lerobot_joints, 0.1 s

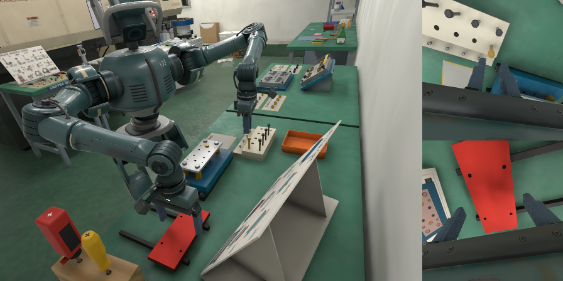R joints 99 32 -113 72 -76 76 -76, 564 -216 65, -1 1 -100, -92 -38 0, 100. L joints 116 43 -117 108 -75 76 87, 436 188 129, 0 0 -100, 48 -88 0, 25. Torso joints 353. Base. Camera 963 -400 565, -67 53 -52, 65 75 -9
{"right_j1.pos": 99.1, "right_j2.pos": 32.0, "right_j3.pos": -112.6, "right_j4.pos": 72.3, "right_j5.pos": -76.4, "right_j6.pos": 75.8, "right_j7.pos": -75.7, "right_grip.pos": 91, "left_j1.pos": 116.0, "left_j2.pos": 43.4, "left_j3.pos": -117.2, "left_j4.pos": 108.4, "left_j5.pos": -74.7, "left_j6.pos": 76.1, "left_j7.pos": 87.4, "left_grip.pos": 22, "t1.pos": 352.5, "forward.pos": 0.0, "left.pos": 0.0, "turn_left.pos": 0.0}

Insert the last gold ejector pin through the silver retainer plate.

{"right_j1.pos": 99.1, "right_j2.pos": 32.0, "right_j3.pos": -112.6, "right_j4.pos": 72.3, "right_j5.pos": -76.4, "right_j6.pos": 75.8, "right_j7.pos": -75.7, "right_grip.pos": 91, "left_j1.pos": 114.5, "left_j2.pos": 44.1, "left_j3.pos": -118.2, "left_j4.pos": 108.1, "left_j5.pos": -76.6, "left_j6.pos": 74.9, "left_j7.pos": 86.6, "left_grip.pos": 22, "t1.pos": 352.5, "forward.pos": -0.3, "left.pos": 0.1, "turn_left.pos": 0.0}
